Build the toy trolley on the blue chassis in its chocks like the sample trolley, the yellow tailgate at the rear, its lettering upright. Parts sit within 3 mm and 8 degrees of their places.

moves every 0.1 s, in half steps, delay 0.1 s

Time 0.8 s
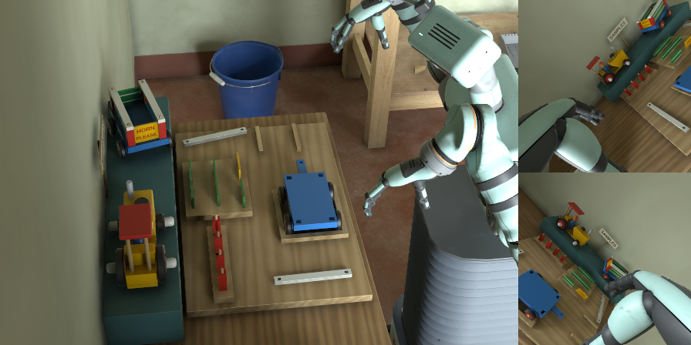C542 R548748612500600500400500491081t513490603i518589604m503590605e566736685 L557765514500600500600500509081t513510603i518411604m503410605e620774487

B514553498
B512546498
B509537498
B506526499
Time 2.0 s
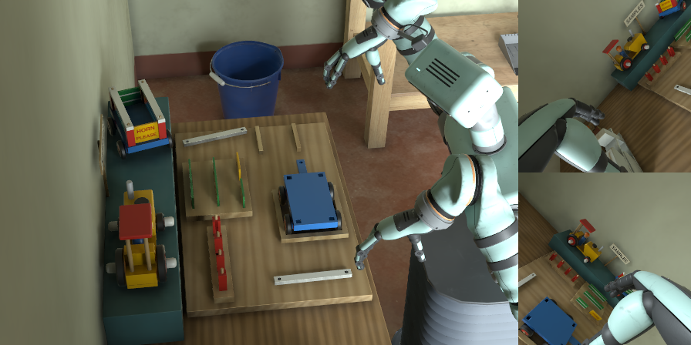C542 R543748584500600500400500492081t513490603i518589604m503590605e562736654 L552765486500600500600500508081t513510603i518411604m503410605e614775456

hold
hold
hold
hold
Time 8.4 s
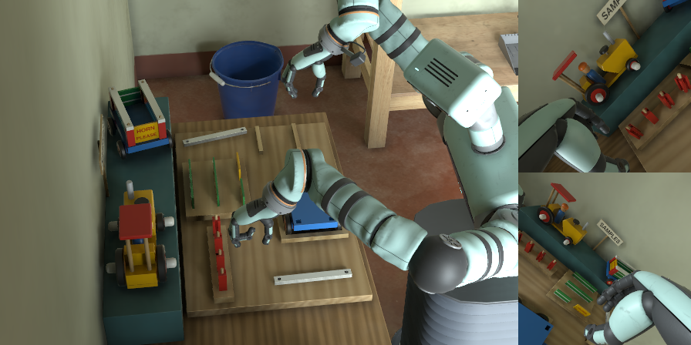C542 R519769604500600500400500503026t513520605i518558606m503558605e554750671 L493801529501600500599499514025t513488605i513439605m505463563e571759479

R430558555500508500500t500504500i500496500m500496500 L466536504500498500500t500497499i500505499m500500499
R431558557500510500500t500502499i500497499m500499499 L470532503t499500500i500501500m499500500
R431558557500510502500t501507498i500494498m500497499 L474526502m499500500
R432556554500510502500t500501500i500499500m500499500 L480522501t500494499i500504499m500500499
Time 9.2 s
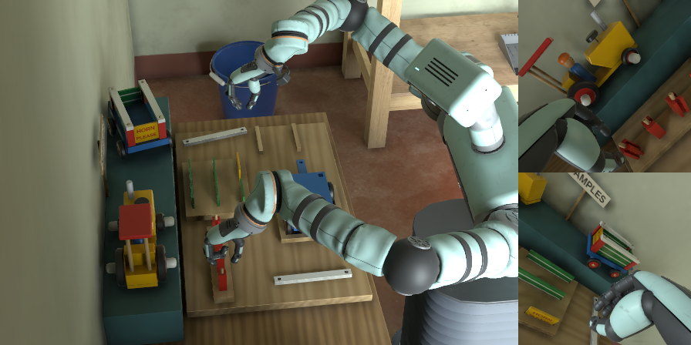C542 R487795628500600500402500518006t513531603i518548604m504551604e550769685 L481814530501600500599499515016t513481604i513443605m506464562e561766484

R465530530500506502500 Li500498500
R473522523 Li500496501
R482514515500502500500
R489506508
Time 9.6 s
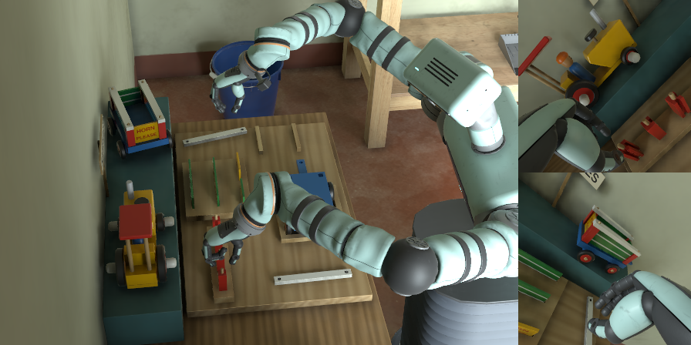C542 R479802635500600500402500521014t513526604i518553605m503553605e549774687 L480814530501600500599499515015t513480604i513442605m506464563e561766484

R496500503
R502498500
hold
L502496500
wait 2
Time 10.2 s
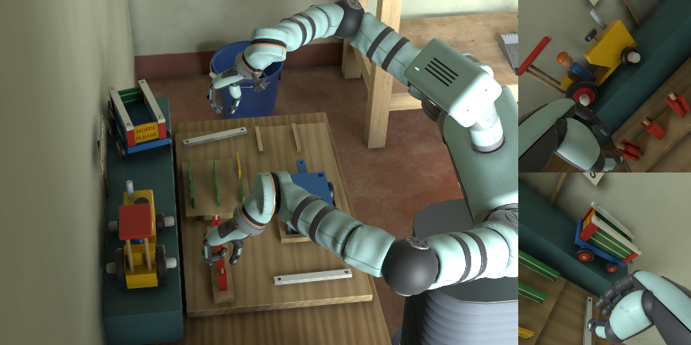C542 R478803635500600500402500521015t513526604i518553605m503553605e549775687 L480814530501600500599499515015t513480604i513442605m506464563e561766484

R504494499
R504492499 L502498498
R504494499
hold
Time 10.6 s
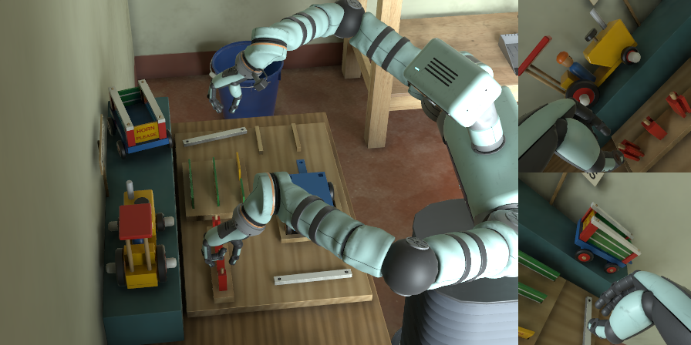C542 R478803635500600500402500521015t513526604i518553605m503553605e549775687 L480814530501600500599499515015t513480604i513442605m506464563e561766484

hold
L504502499
L504510499
L502522502
L502532502
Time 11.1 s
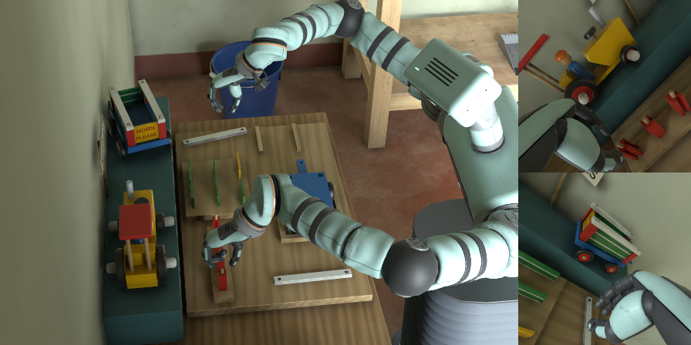C542 R478803635500600500402500521015t513526604i518553605m503553605e549774687 L480816530501600500599499515015t513480604i513442605m506464563e561767484

L504530499500502502500
L504524499
L502516502e493506505
L502508500
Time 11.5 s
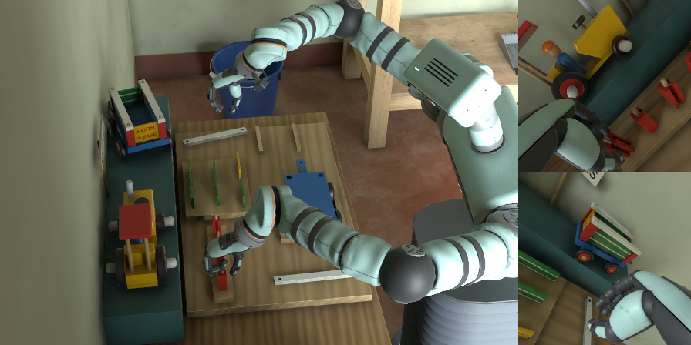C542 R478803635500600500402500521015t513526604i518553605m503553605e549774687 L480823530500600500599500514015t513480604i513442605m506464563e560770483

hold
hold
hold
Lt500495500i500505500
hold
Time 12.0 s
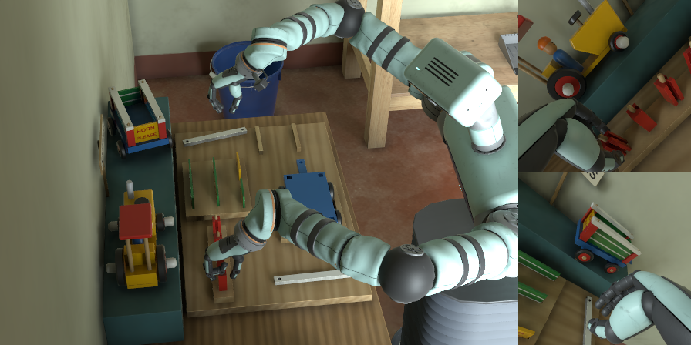C542 R478803635500600500402500521015t513526604i518553605m503553605e549774687 L480824530500600500599500514015t513480604i513442605m506464563e560770483

Li500505500
Lt500496500i500506500
Li500506500
Lt500497500i501506500
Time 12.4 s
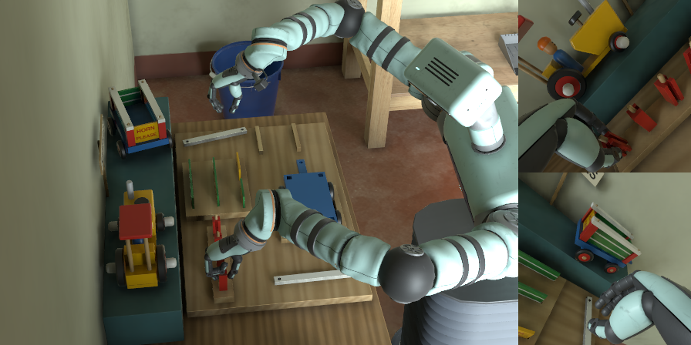C542 R478803635500600500402500521015t513526604i518553605m503553605e549774687 L480824530500600500599500514007t513475604i513447606m506464563e560769483

Li501504498
Lt501492498i502508497m500500498
Lt501487496i502512495m500500497
Lt502486495
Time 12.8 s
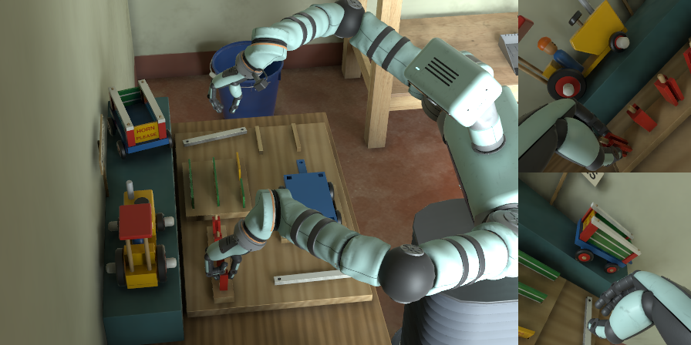C542 R478803635500600500402500521015t513526604i518553605m503553605e549774687 L480824530500600500599500514006t513475605i514450605m506463562e560769483

L502492502t501486495i501513495m500500497
L502484502t501487496i502513495m500500497
L504470501
L505456503500502500500m500500497
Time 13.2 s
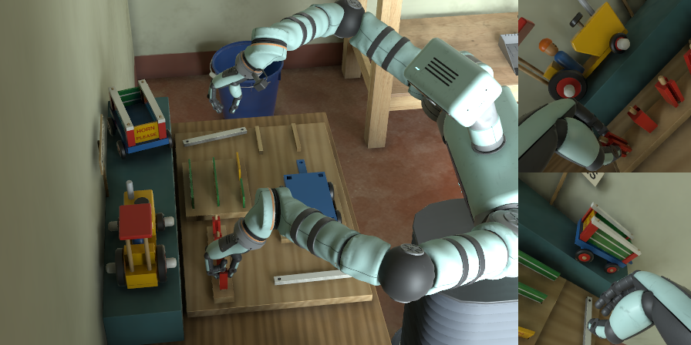C542 R478803635500600500402500521015t513526604i518553605m503553605e549774687 L480823530500600500599500514004t513473604i513450605m506463559e560769483

L511442516500512500500
L521434537498524500500
L530438558498536500500m500500498
L537450577500548500500
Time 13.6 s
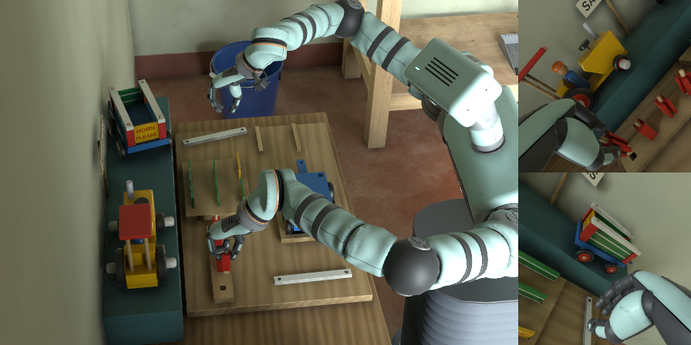C542 R478803635500600500402500521015t513526604i518553605m503553605e549774687 L482812534500600499600500505004t513473604i514451605m506463556e562765484

L543464588502556500500
L546474592500558500500t502487496m500499498
L546484592500558500500e480506524
L544492592502558498500e476508528
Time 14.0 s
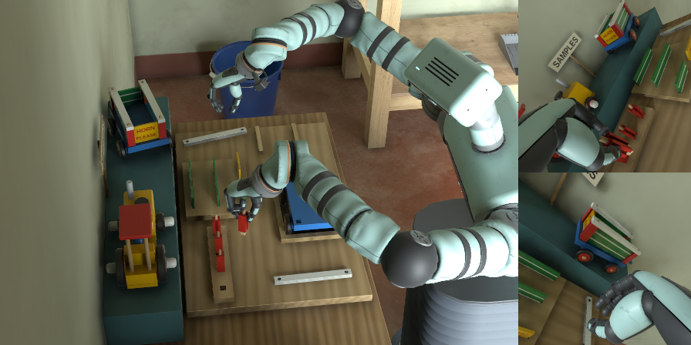C542 R478803635500600500402500521015t513526604i518553605m503553605e549774687 L491803553499600499594500465004t513473604i514451605m506463554e560764486

L544498594502560498500
L546502594500560500500
L546506592500558500500
L546510592502558500500
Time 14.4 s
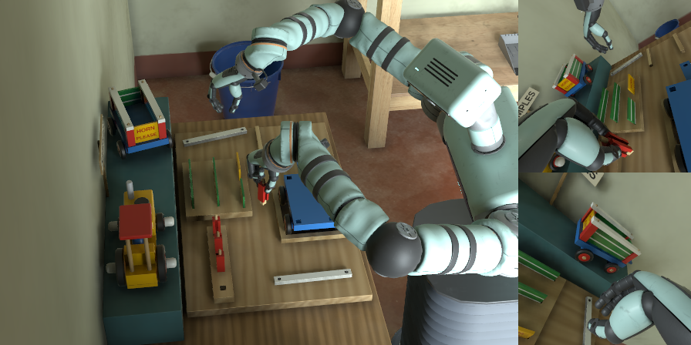C542 R478803635500600500402500521015t513526604i518553605m503553605e549775687 L501803574499600499569500427005t513473604i514451605m506462553e555766494

L543512588502556500500
L540514578502550500500
L533514563502540500500
L527514550500532500500
